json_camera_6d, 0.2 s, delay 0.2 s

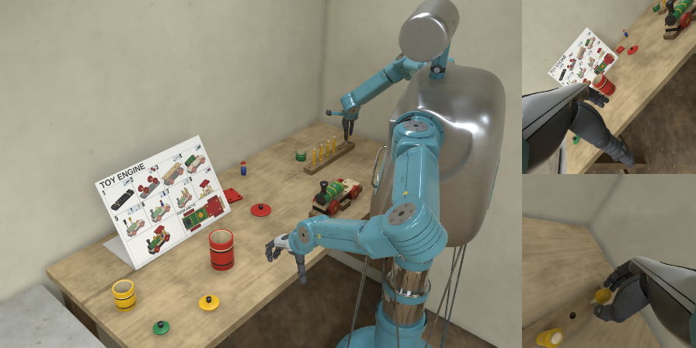R 374 -170 2189, 1 85 53, 31 -51 80, 38, tips 15 20 124, 22 73 125, 4 73 125. L 71 248 1333, 0 85 53, 63 41 -66, 96, tips 15 12 123, 21 -106 124, 4 -106 125. Base. Camera 1092, -1 -85 -53
{"right": {"position": [0.374, -0.170, 2.189], "rotation": [-0.952, -0.154, 0.264, 0.306, -0.509, 0.805], "gripper": 0.038, "thumb": [0.015, 0.020, 0.124], "index": [0.022, 0.073, 0.125], "middle": [0.004, 0.073, 0.125]}, "left": {"position": [0.071, 0.248, 1.333], "rotation": [0.776, -0.339, 0.532, 0.631, 0.411, -0.658], "gripper": 0.096, "thumb": [0.015, 0.012, 0.123], "index": [0.021, -0.106, 0.124], "middle": [0.004, -0.106, 0.125]}, "base": [0.000, 0.000, 0.000]}

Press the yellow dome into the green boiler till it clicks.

{"right": {"position": [0.375, -0.170, 2.188], "rotation": [-0.952, -0.153, 0.264, 0.306, -0.509, 0.805], "gripper": 0.017, "thumb": [0.017, 0.031, 0.124], "index": [0.022, 0.064, 0.125], "middle": [0.004, 0.061, 0.126]}, "left": {"position": [0.071, 0.248, 1.333], "rotation": [0.776, -0.339, 0.532, 0.631, 0.411, -0.658], "gripper": 0.096, "thumb": [0.015, 0.012, 0.123], "index": [0.021, -0.106, 0.124], "middle": [0.004, -0.106, 0.125]}, "base": [0.000, 0.000, 0.000]}
